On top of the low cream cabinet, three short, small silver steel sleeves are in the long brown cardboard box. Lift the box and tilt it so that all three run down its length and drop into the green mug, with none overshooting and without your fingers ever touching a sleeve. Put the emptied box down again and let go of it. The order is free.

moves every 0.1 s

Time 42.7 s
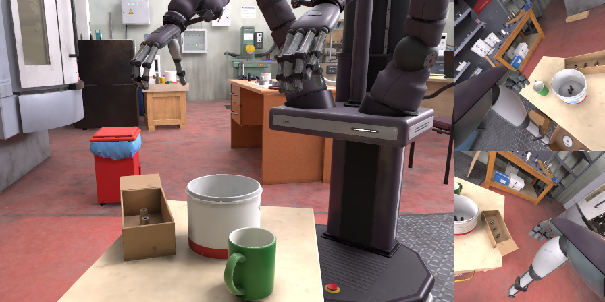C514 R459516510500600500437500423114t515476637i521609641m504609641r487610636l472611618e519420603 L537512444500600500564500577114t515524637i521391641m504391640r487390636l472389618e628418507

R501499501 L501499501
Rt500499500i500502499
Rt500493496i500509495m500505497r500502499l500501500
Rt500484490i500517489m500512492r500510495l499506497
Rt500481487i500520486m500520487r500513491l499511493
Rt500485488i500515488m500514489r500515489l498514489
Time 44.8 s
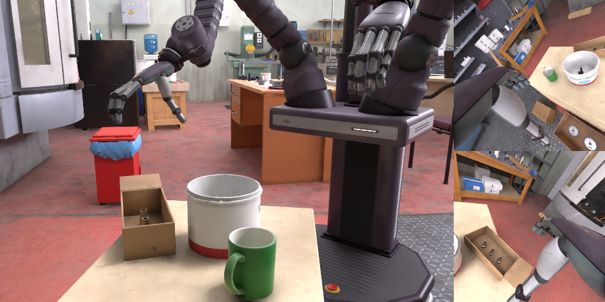C514 R455539480498598480415488448114t515461628i521623632m504623631r487625627l470625609e501435582 L568512437500600500564500577114t515524637i521391641m504391640r487390636l472389618e647416513

R496551460486518502500 L558500490
R496552462486518502500 L557500490
R497552466487517503500 L553499491
R498548470490515503500 L546499492
R498539477493510502500 L537499493
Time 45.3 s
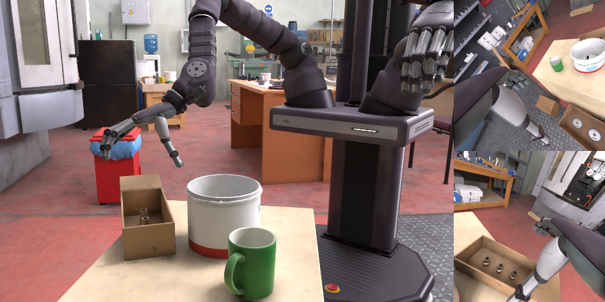C514 R453559465489594466407479471114t515461628i521624631m504623631r487625627l470625609e489457569 L589512433500600500564500577114t515524637i521391641m504391641r487390636l472389618e657416519

R499528485 L527499496
R499515492498502501500 L515499498
hold
hold
R500500501
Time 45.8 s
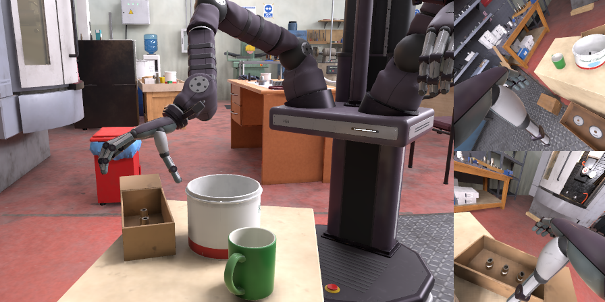C514 R452565461487593464406477475114t515461628i521624631m504623631r487625627l470625609e488465564 L595512432500600500563500577114t515524637i521391641m504391640r487390636l472389618e660416520

hold
hold
hold
hold
R501498502 L501498502
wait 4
R501506498e502504494
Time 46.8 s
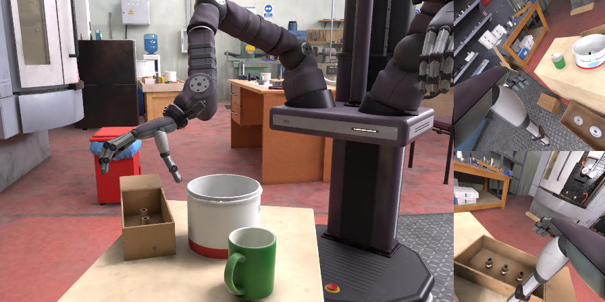C514 R452565462487593465406477475114t515461628i521624631m504623631r487625627l470625609e488464564 L595512432500600500564500577114t515524637i521391641m504391640r487390636l472389618e660416520

R502514495
R503525493
R503532492
R503535493
R502534495
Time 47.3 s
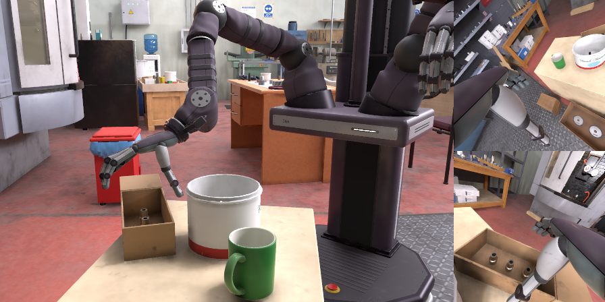C514 R453574459487593465406477475114t515461628i521624631m504623631r487625627l470625609e487472560 L595512432500600500564500577114t515524637i521391641m504391640r487390636l472389618e660417521

R502529497
R501524499
R501515500
R500508500
hold
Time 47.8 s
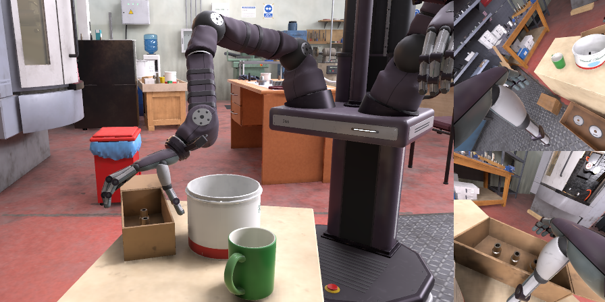C514 R453583458487593465406477475114t515461628i521624631m504623631r487625627l470625609e486479557 L595512432500600500564500577114t515524637i521391641m504391640r487390636l472389618e660417521

Rt500503503i500495504m500496504r500494504l501494504
Rt500505504
Ri500495503m500495503r500494504l501495504
Rt500503501i500494503m500494503r500495503l501496503
Rt500502501i500495503m500494503r500495503l501496503
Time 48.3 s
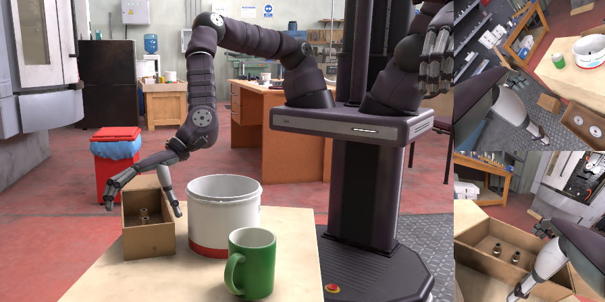C514 R453584458487593465406477475114t515466632i521618636m504617636r488617632l471618614e486480557 L595512432500600500564500577114t515524637i521391641m504391640r487390636l472389618e660417521

Rt500503501i500496503m500495503r500495503l501495503
Rt500503502i500496503m500495503r500495503l501493504
Rt500503502i500495503m500495503r500495502l501494504
Ri500494502m500495502r500494501l500497502
Rt500506503i500494501m500495500r500495500l500498501
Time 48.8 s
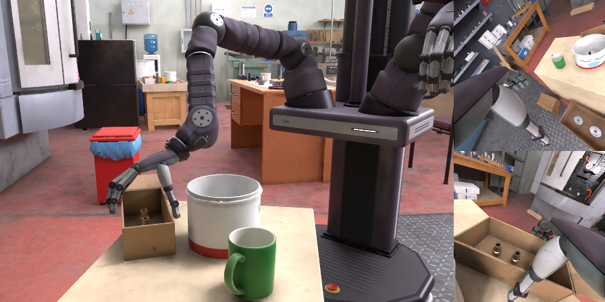C514 R453584458487593465406477475114t515471635i521610641m504609641r488609636l472609619e486480557 L595512432500600500564500577114t515524637i521391641m504391640r487390636l472389618e660417521

Rt500506503i500495500m500496500r500495500
Rt500506503i500496500m500496500r500495500l500501500
Rt500504502i500496500m500495500r500495500
R500499501t500499500i500495500m500495500r500495500l500502499
Ri500495500m500495500r500495500l500502499
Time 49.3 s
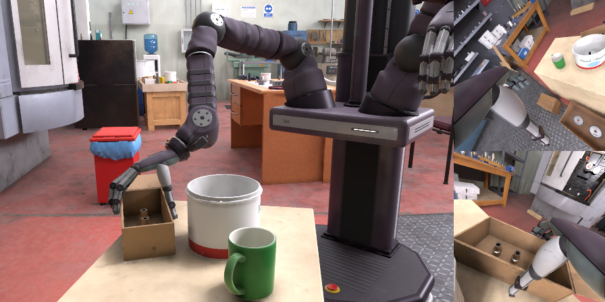C514 R453584458487593465406477475110t515476638i521602641m504601641r488601636l472609619e486480557 L595512432500600500564500577114t515524637i521391641m504391640r487390636l472389618e660417521

Ri500495500m500495500r500495500
Ri500495500m500495500r500495500
Ri501500500m500495500r499500500
Rt500502501i500499500m500501500r499500500
Rt500514505i500494501m500498500r500498500l500499500
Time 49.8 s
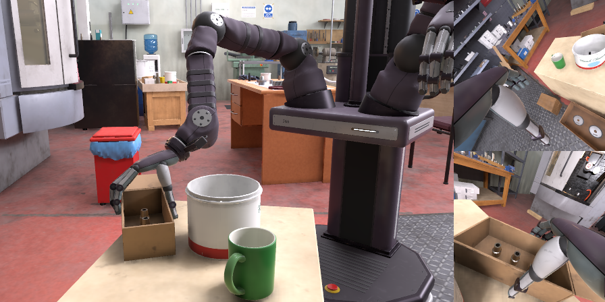C514 R453584458487593465406477475108t515475637i521598641m504597641r487597636l472611618e486480557 L595512432500600500564500577114t515524637i521391641m504391640r487390636l472389618e660417521

Rt500526507i499486500m500494499r501496500l500499501
Rt500533507i499481500m500490499r501495500
Ri499480500m500488499r500494500l500502499
Rt499527505i500476499m500484499r500493500l500501500
Rt499525504
Rl500499501
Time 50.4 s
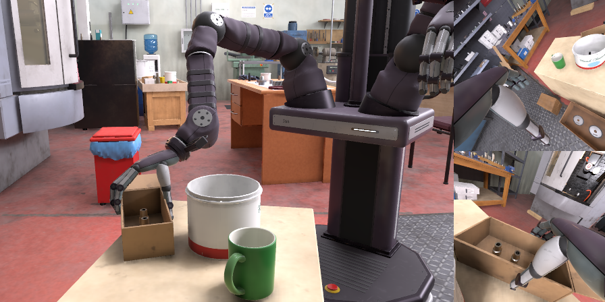C514 R453583458487592464406477475097t516485641i521597641m504597641r487597636l472611618e486480557 L595512432500600500564500577114t515524637i521391641m504391640r487390636l472389618e660417521

Rr501493500l500497501
hold
Rl500497502
R500497501t498525504l500495502
R500493501
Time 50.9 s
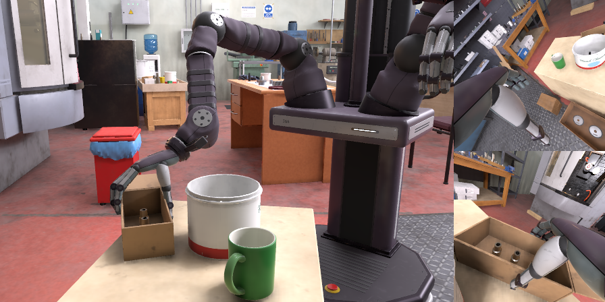C514 R453583458486592464406477475096t516485641i521597641m504596641r487596636l472606620e486480557 L595512432500600500564500577114t515524637i521391641m504391640r487390636l472389618e660417521

R499485501r500493500l500498501
R499476500 L500499501
R498469499
R498466500
R498468500
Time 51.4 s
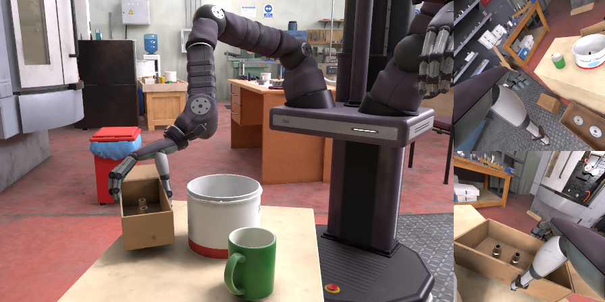C514 R453575458487593465406477475096t515484640i521596641m504595641r487596636l472605621e487474559 L595512432500600500564500577114t515524637i521391641m504391640r487390636l472389618e660417521

R498473500
R499481500
Rt500525504m501487498r500493500
hold
R500497501
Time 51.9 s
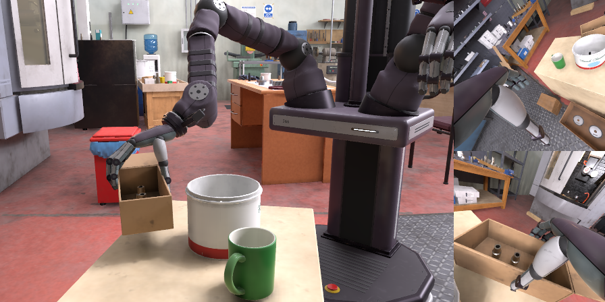C514 R452569458487593465406477475096t515483640i521595641m504594641r487595636l472605621e488469561 L595512432500600500564500577114t515524637i521391641m504391640r487390636l472389618e660417520

hold
hold
R498492495500499500500
R497485488501499501500e508495491
R496473476503498504500t501525505i499480499e515491484
R497464466505496508500e522491475
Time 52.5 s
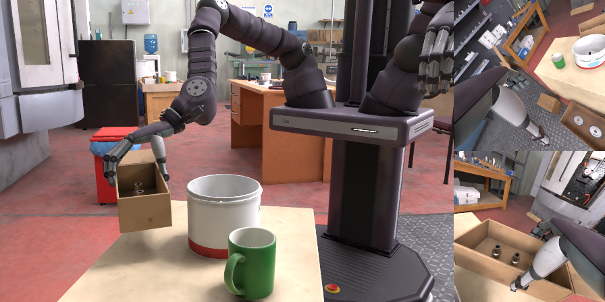C514 R451565455486593466407476473096t515483640i521595641m504594641r487595636l472604621e490468559 L595512432500600500564500577114t515524637i521391641m504391640r487390636l472389618e660417521

R499460461508493512500
R502460460510492515500
R505462462511491518500
R508464463511491519500
R511467465511490519500
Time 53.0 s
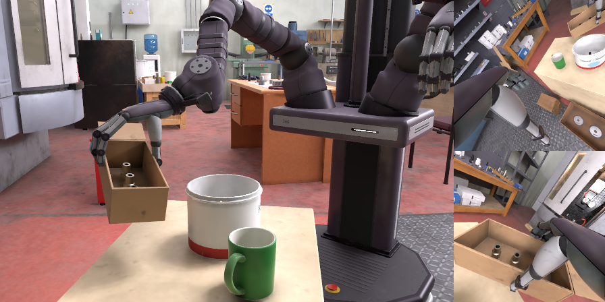C514 R450552441473593475415465461096t515483640i521595641m504594641r487595636l472604621e500465547 L595512432500600500564500577114t515524637i521391641m504391640r487390636l472389618e660417521

R514469466510490519500
R516471467510490520500t500524505m500489499
R519473468509490520500
R521475470508490520500
R523477472508490520500
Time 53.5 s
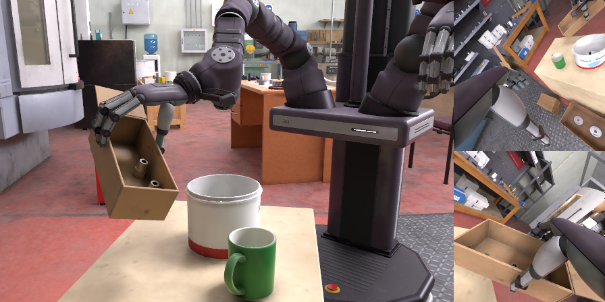C514 R455540427452586483433451444097t515483640i521595641m504594641r487595636l472604621e510467537 L595512432500600500564500577114t515524637i521391641m504391640r487390636l472389618e660417521

R523478475507490521500
R526481476507490521500
R527483478506490521500
R529486480506490520500
R530488483505490521500
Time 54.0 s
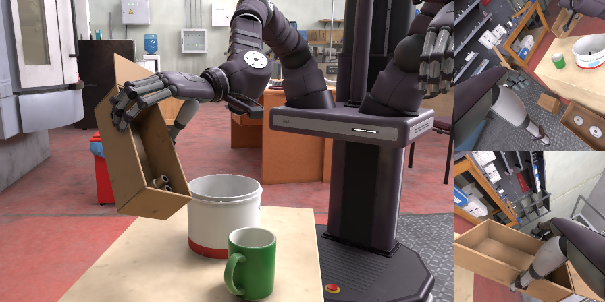C514 R464532416430569483460442429097t515482640i521595641m504594641r487594636l472604621e519469530 L595512432500600500564500577114t515524637i521391641m504391640r487390636l472389618e660417521

R532490485505490521500t499523505
R533494488504490521500
R534495491503490521500
R537498494503490520500
R540500497502491519500
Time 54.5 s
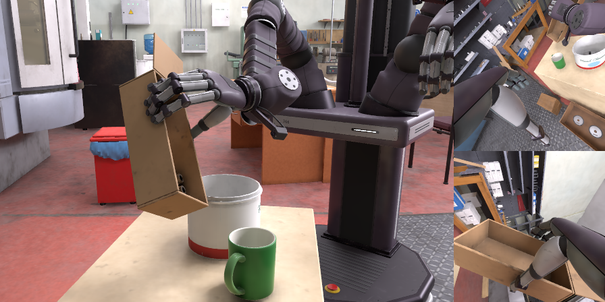C514 R477528410415547476488439422097t515482640i521594641m504594641r487594636l472604621e526471526 L595512432500600500564500577114t515524637i521391641m504391641r487390636l472389618e660417521

R538502500502493514500
R532502502501495509500
R521502503
R511500502500499502500
hold
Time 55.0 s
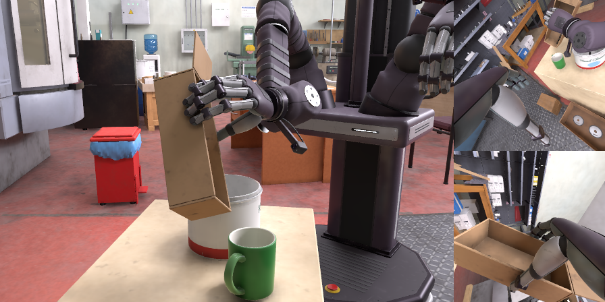C514 R488529410411536471501440420097t516482640i521595641m504594641r487594636l472604621e531470525 L595512432500600500564500577114t515524637i521391641m504391640r487390636l472389618e660417521

hold
hold
R504500501500500503500
R509503501500500507500
R518508500500500513500
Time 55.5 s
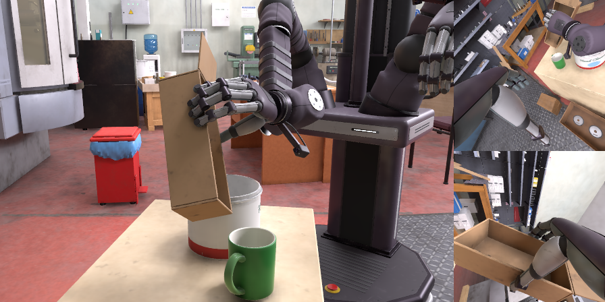C514 R490530409410532471504440420097t516482640i521595641m504594641r487594636l472604621e532471524 L595512432500600500564500577114t515524637i521391641m504391640r487390636l472389618e660417521

R525513500500500517500e524522487
R531516500501499520500e533527483
R532517500501499522500t498523505m501489499e536530484
R529513500501499521500e535528487
R525509500501500519500e534525490
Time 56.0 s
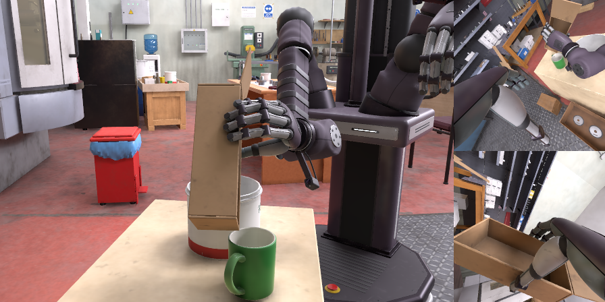C514 R501535409405508471520445419097t516482639i521595641m504594641r487594636l472604621e544481518 L595512432500600500564500577114t515524637i521391641m504391641r487390636l472389618e660417521

R520504500500500515500e529521492
R516503500500500513500e519519495
R513501500500500511500e512517496
R511502500501500510500e509515497
R511502501501500509500
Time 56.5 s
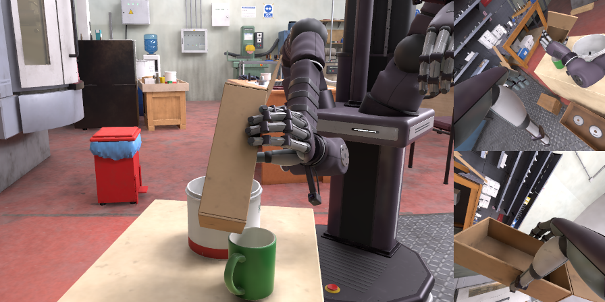C514 R507536408405492471529450419097t516482639i521595641m504594641r487594636l472604621e552488516 L595512432500600500564500577114t515524637i521391641m504391640r487390636l472389618e660417521

R511502501500500509500
R510503501500500509500
R509502500500500509500
R509503500501500509500
R510503501501500509500e510514499
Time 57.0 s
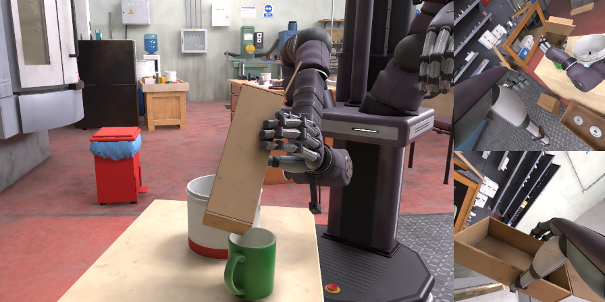C514 R511537408406481470535455418097t516482639i521595641m504594641r487594636l472604621e555493515 L595512432500600500564500577114t515524637i521391641m504391640r487390636l472389618e660416520

R510503501500500510500e514516499 Le500501500
R511503501500500510500e515517499
R512504500500500511500e513520500
R512506500501500511500
R513509500501500512500
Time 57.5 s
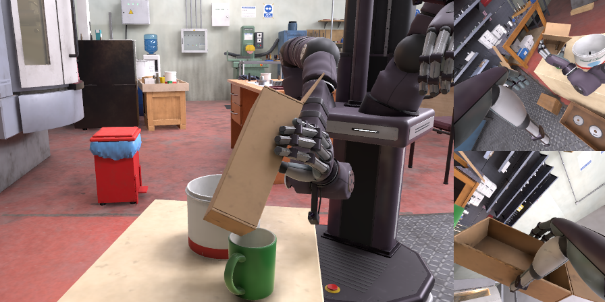C514 R516538407410468470541461417097t515482639i521595641m504594641r487594636l472604621e560500515 L595512432500600500563500577114t515524637i521391641m504391640r487390636l472389618e660417520

R513508500501500513500
R513508501501500513500
R510508501500500511500
R507505501500500507500
R503502501500500504500
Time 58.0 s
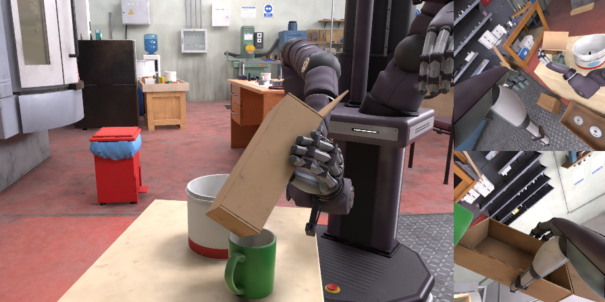C514 R520541407416456470546468417097t515482639i521595641m504594641r487594636l472604621e561509516 L595512432500600500564500577114t515524637i521391641m504391640r487390636l472389618e660417521

hold
R500498501500500500500
R497495501500500497500
R493490502499500493500
R486483502499500488500
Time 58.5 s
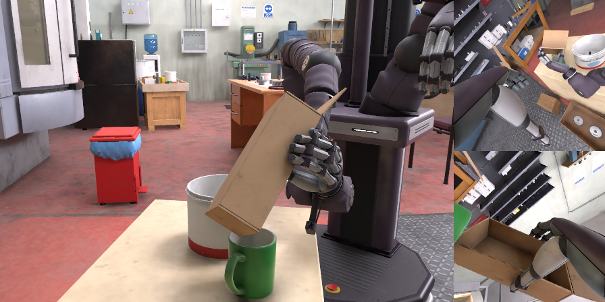C514 R519540407414458470545467417097t515482639i521595641m504594641r487594636l472604621e561507515 L595512432500600500564500577114t515524637i521391641m504391640r487390636l472389618e660417521

R481478503499500483500
R476474503498500480500
R473474503498500477500
R471476504498500476500
R470478504498500476500
